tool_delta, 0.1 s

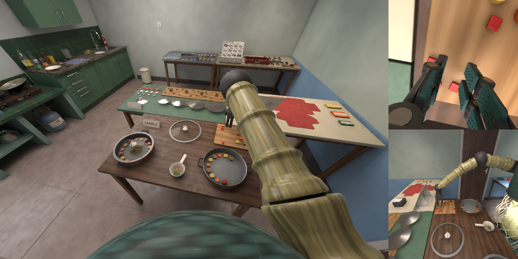R 294 725 823, 2 100 0, -31 0 -95, 30. Camera 803, 0 69 72, 100 0 0

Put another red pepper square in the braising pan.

R494465504500499494500
